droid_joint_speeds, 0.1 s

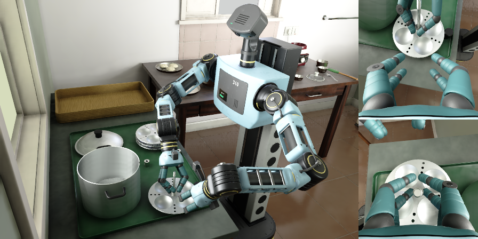R joints 66 -7 -73 66 -112 58 -102, 491 232 66, 13 62 -77, 98 -21 0, 3, tips 19 -11 129, 19 8 127, -19 16 130, -19 -16 130. L joints 36 63 -22 87 -79 96 -163, 480 341 106, 4 -57 -82, -100 -7 0, 50, tips 19 33 131, 19 -33 131, -19 -33 131, -19 33 131. Torso joints 588. Base. Camera 848 902 767, -42 -77 -49, -89 45 4

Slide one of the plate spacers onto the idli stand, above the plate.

[0.00, 0.00, 0.00, 0.00, 0.00, 0.00, 0.00, 0.91, 0.000, 0.044, -0.014, 0.000, -0.056, -0.015, 0.000, -0.052, -0.016, 0.000, 0.054, -0.026, 0.00, 0.00, 0.00, 0.00, 0.00, 0.00, 0.00, 0.55, 0.000, 0.000, 0.000, 0.000, 0.000, 0.000, 0.000, 0.000, 0.000, 0.000, 0.000, 0.000, 0.000, 0.000, 0.000, 0.00]
